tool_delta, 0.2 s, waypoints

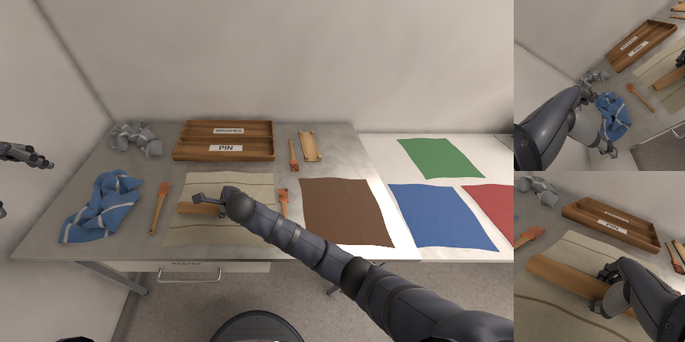R -118 595 355, -34 94 1, 2 0 100, 35, tips 15 19 124, 21 70 125, 4 69 125, -13 68 122, -28 87 110. L -453 309 234, 0 100 0, 0 0 -100, 96, tips 15 12 123, 21 -106 124, 4 -106 125, -13 -107 122, -28 -104 102. Base. Head 0 49. Camera 1478, 0 75 66, 100 0 0

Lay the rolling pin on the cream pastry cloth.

R499500502500500500503t500498500i500503500m500502500r500503500l500501500 L500500500500500500500 B500500500
